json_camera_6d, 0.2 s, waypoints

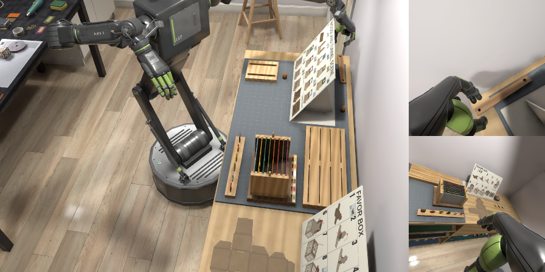R -146 -178 1458, 7 67 74, 68 51 -53, 96, tips 15 -12 123, 21 106 124, 4 106 125, -13 107 122, -28 104 102. L 647 -446 1967, -16 69 70, -97 -23 0, 34, tips 15 -23 124, 23 -71 125, 7 -72 126, -10 -40 66, -21 -39 60. Base. Camera 1332, -7 -67 -74
{"right": {"position": [-0.146, -0.178, 1.458], "rotation": [0.729, -0.540, 0.420, 0.681, 0.510, -0.526], "gripper": 0.096, "thumb": [0.015, -0.012, 0.123], "index": [0.021, 0.106, 0.124], "middle": [0.004, 0.106, 0.125], "ring": [-0.013, 0.107, 0.122], "little": [-0.028, 0.104, 0.102]}, "left": {"position": [0.647, -0.446, 1.967], "rotation": [-0.161, 0.684, -0.712, -0.974, -0.225, 0.003], "gripper": 0.034, "thumb": [0.015, -0.023, 0.124], "index": [0.023, -0.071, 0.125], "middle": [0.007, -0.072, 0.126], "ring": [-0.010, -0.040, 0.066], "little": [-0.021, -0.039, 0.060]}, "base": [0.000, 0.000, 0.000]}

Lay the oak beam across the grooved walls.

{"right": {"position": [-0.145, -0.178, 1.458], "rotation": [0.729, -0.540, 0.420, 0.681, 0.510, -0.526], "gripper": 0.096, "thumb": [0.015, -0.012, 0.123], "index": [0.021, 0.106, 0.124], "middle": [0.004, 0.106, 0.125], "ring": [-0.013, 0.107, 0.122], "little": [-0.028, 0.104, 0.102]}, "left": {"position": [0.659, -0.434, 1.989], "rotation": [-0.167, 0.688, -0.707, -0.974, -0.227, 0.009], "gripper": 0.033, "thumb": [0.015, -0.022, 0.124], "index": [0.023, -0.070, 0.125], "middle": [0.007, -0.071, 0.125], "ring": [-0.010, -0.040, 0.066], "little": [-0.021, -0.039, 0.059]}, "base": [0.000, 0.000, 0.000]}
